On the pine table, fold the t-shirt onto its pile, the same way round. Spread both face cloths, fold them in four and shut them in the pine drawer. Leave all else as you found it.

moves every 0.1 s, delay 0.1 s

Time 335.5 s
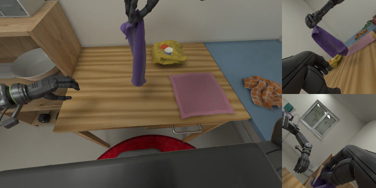C557 R494531330445583487419444482000t514533605i519543606m502540605r489538602l476539592e590505293 L436584306548582530430557456040t513487604i518434605m504434605r490434602l477432592e373560215 E494557

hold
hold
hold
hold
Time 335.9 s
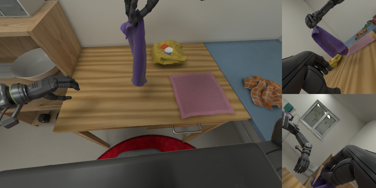C557 R494531330445583487419444482000t514533605i519543606m502540605r489538602l476539592e590505293 L436584306548582530430557456040t513487604i518434605m504434605r490434602l477432592e373560215 E494557

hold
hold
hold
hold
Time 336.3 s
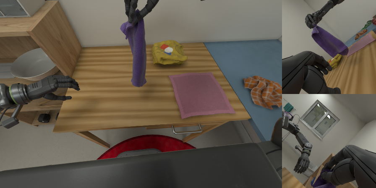C557 R494531330445583487419444482000t514533605i519543606m502540605r489538602l476539592e590505293 L436584306548582530430557456040t513487604i518434605m504434605r490434602l477432592e373560215 E494557

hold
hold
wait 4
R498500499 L499501498
R495500500 L497501498
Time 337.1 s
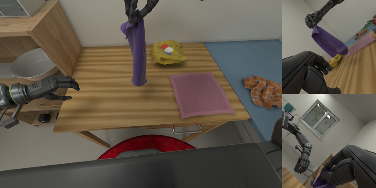C557 R494531330445583487419444482000t514533605i519543606m502540605r489538602l476539592e590505293 L436584306548582530430557456040t513487604i518434605m504434605r490434602l477432592e373560215 E494557

R491501501 L495501497
R487501502 L493501496
R483502503 L490501495
R480502504501500501500 L488501494
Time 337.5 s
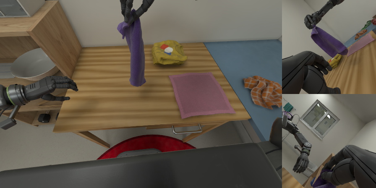C557 R492531331445583487419444482000t514533605i519543606m502540605r489538602l476539592e588505294 L434584306548582530430557456040t513487604i518434605m504434605r490434602l477432592e373561214 E494557

R478502504 L487500495
R478503504 L487500495
R478503504 L488501495
R478503504 L489501495
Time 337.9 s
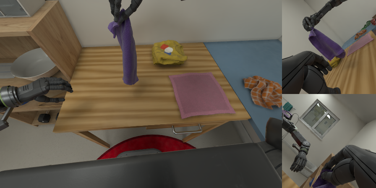C557 R484532333445582488420443481000t514533605i519543606m502540605r489538602l476539592e583505297 L430584304548582531430557456040t513487604i518434605m504434605r490434602l477432592e375563211 E494557

R478503503 L489501495
R478504502 L490500496
R478504501 L490500497
R478504501 L491501498
